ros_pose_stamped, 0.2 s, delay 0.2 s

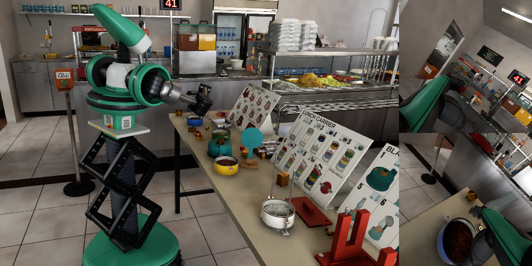R 563 46 68, 1 0 -100, 28 96 0, 96, tips 15 -27 114, 21 121 115, 4 122 116, -13 122 112, -28 117 92. L 404 380 531, 90 40 -17, 36 -91 -21, 96, tips 15 12 123, 21 -106 124, 4 -106 125, -13 -107 122, -28 -104 102. Base. Camera -778 -1278 646, 68 64 -35, 69 -72 2
right_pose: {position: {x: 0.5626, y: 0.0459, z: 0.0675}, orientation: {x: 0.142, y: 0.990, z: 0.000, w: 0.003}}
right_gripper: {position: 0.0960}
right_thumb: {thumb_x: 0.0151, thumb_y: -0.0269, thumb_z: 0.1144}
right_index: {index_x: 0.0211, index_y: 0.1207, index_z: 0.1152}
right_middle: {middle_x: 0.0037, middle_y: 0.1216, middle_z: 0.1161}
right_ring: {ring_x: -0.0126, ring_y: 0.1215, ring_z: 0.1121}
right_little: {little_x: -0.0284, little_y: 0.1175, little_z: 0.0920}
left_pose: {position: {x: 0.4038, y: 0.3796, z: 0.5313}, orientation: {x: -0.760, y: -0.076, z: -0.613, w: 0.201}}
left_gripper: {position: 0.0960}
left_thumb: {thumb_x: 0.0150, thumb_y: 0.0120, thumb_z: 0.1231}
left_index: {index_x: 0.0211, index_y: -0.1057, index_z: 0.1242}
left_middle: {middle_x: 0.0040, middle_y: -0.1062, middle_z: 0.1253}
left_ring: {ring_x: -0.0126, ring_y: -0.1069, ring_z: 0.1215}
left_little: {little_x: -0.0281, little_y: -0.1044, little_z: 0.1022}
base: {forward: 0.0000, left: 0.0000, turn_left: 0.000}

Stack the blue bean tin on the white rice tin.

right_pose: {position: {x: 0.5625, y: 0.0455, z: 0.0399}, orientation: {x: 0.142, y: 0.990, z: 0.000, w: 0.004}}
right_thumb: {thumb_x: 0.0151, thumb_y: -0.0219, thumb_z: 0.1174}
right_index: {index_x: 0.0211, index_y: 0.1118, index_z: 0.1206}
right_middle: {middle_x: 0.0037, middle_y: 0.1134, middle_z: 0.1210}
right_ring: {ring_x: -0.0125, ring_y: 0.1148, ring_z: 0.1177}
right_little: {little_x: -0.0284, little_y: 0.1098, little_z: 0.0985}
left_pose: {position: {x: 0.4037, y: 0.3796, z: 0.5313}, orientation: {x: -0.760, y: -0.076, z: -0.613, w: 0.201}}
base: {forward: -0.0001, left: 0.0000, turn_left: 0.000}
